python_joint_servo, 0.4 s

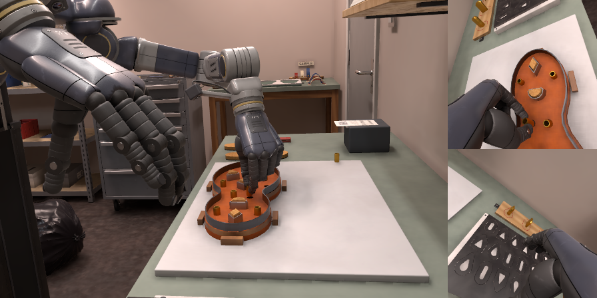R joints 85 69 -48 103 71 -97 2, 418 -443 215, 0 0 -100, 100 0 0, 96, tips 15 -12 123, 21 106 124, 4 106 125, -13 107 122, -28 104 102. L joints 25 76 -86 90 74 -68 5, 472 2 58, -10 17 -98, -49 85 20, 2, tips 15 -34 124, 16 -57 125, 7 -45 63, -10 -43 56, -22 -41 51. Torso joints 572. Base. Camera 593 -780 331, -20 95 -24, 98 20 -6
right.servo_j([1.483, 1.204, -0.837, 1.789, 1.245, -1.685, 0.033])
right.gripper.move(0.096)
right.move_thumb(0.015, -0.012, 0.123)
right.move_index(0.021, 0.106, 0.124)
right.move_middle(0.004, 0.106, 0.125)
right.move_ring(-0.013, 0.107, 0.122)
right.move_little(-0.028, 0.104, 0.102)
left.servo_j([0.434, 1.322, -1.497, 1.574, 1.289, -1.193, 0.079])
left.gripper.move(0.002)
left.move_thumb(0.015, -0.034, 0.124)
left.move_index(0.016, -0.057, 0.125)
left.move_middle(0.007, -0.045, 0.063)
left.move_ring(-0.010, -0.043, 0.056)
left.move_little(-0.022, -0.041, 0.051)
torso.move(0.572)
base.move(0.000, 0.000, 0.000)

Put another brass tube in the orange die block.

right.servo_j([1.482, 1.204, -0.837, 1.788, 1.245, -1.685, 0.032])
left.servo_j([0.464, 1.293, -1.504, 1.595, 1.260, -1.149, 0.072])
left.gripper.move(0.000)
left.move_thumb(0.016, -0.042, 0.121)
left.move_index(0.017, -0.049, 0.123)
left.move_ring(-0.010, -0.044, 0.056)
left.move_little(-0.021, -0.041, 0.051)
